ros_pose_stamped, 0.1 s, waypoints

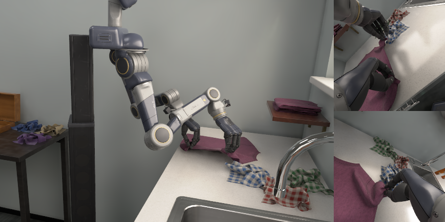R 490 -317 985, 0 0 -100, 55 -83 0, 0, tips 16 38 125, 22 53 126, 8 50 125, -12 47 121, -28 49 109. L 360 -164 953, -1 0 -100, -81 59 1, 0, tips 19 -45 121, 23 -59 127, 5 -54 125, -12 -49 122, -28 -50 109. Base. Camera -73 -1368 1442, 25 93 -25, 97 -24 5
right_pose: {position: {x: 0.4895, y: -0.3174, z: 0.9852}, orientation: {x: -0.957, y: -0.290, z: -0.001, w: 0.001}}
right_gripper: {position: 0.0000}
right_thumb: {thumb_x: 0.0162, thumb_y: 0.0384, thumb_z: 0.1249}
right_index: {index_x: 0.0216, index_y: 0.0527, index_z: 0.1264}
right_middle: {middle_x: 0.0078, middle_y: 0.0498, middle_z: 0.1252}
right_ring: {ring_x: -0.0125, ring_y: 0.0471, ring_z: 0.1212}
right_little: {little_x: -0.0280, little_y: 0.0493, little_z: 0.1095}
left_pose: {position: {x: 0.3599, y: -0.1644, z: 0.9525}, orientation: {x: 0.454, y: -0.891, z: -0.003, w: 0.002}}
left_gripper: {position: 0.0000}
left_thumb: {thumb_x: 0.0191, thumb_y: -0.0453, thumb_z: 0.1213}
left_index: {index_x: 0.0229, index_y: -0.0593, index_z: 0.1265}
left_middle: {middle_x: 0.0055, middle_y: -0.0536, middle_z: 0.1254}
left_ring: {ring_x: -0.0125, ring_y: -0.0491, ring_z: 0.1215}
left_little: {little_x: -0.0279, little_y: -0.0504, little_z: 0.1093}
base: {forward: 0.0000, left: 0.0000, turn_left: 0.000}

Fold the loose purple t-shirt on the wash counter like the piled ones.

right_pose: {position: {x: 0.4903, y: -0.3157, z: 0.9873}, orientation: {x: -0.958, y: -0.287, z: 0.001, w: 0.002}}
right_thumb: {thumb_x: 0.0211, thumb_y: 0.0795, thumb_z: 0.1014}
right_index: {index_x: 0.0183, index_y: 0.0272, index_z: 0.1139}
right_middle: {middle_x: 0.0047, middle_y: 0.0398, middle_z: 0.1192}
right_ring: {ring_x: -0.0124, ring_y: 0.0473, ring_z: 0.1216}
right_little: {little_x: -0.0275, little_y: 0.0501, little_z: 0.1094}
left_pose: {position: {x: 0.3601, y: -0.1633, z: 0.9529}, orientation: {x: 0.454, y: -0.891, z: -0.001, w: -0.001}}
left_thumb: {thumb_x: 0.0202, thumb_y: -0.0739, thumb_z: 0.1044}
left_index: {index_x: 0.0191, index_y: -0.0333, index_z: 0.1145}
left_middle: {middle_x: 0.0052, middle_y: -0.0428, middle_z: 0.1199}
left_ring: {ring_x: -0.0124, ring_y: -0.0488, ring_z: 0.1214}
left_little: {little_x: -0.0278, little_y: -0.0508, little_z: 0.1094}
base: {forward: -0.0002, left: 0.0005, turn_left: 0.000}
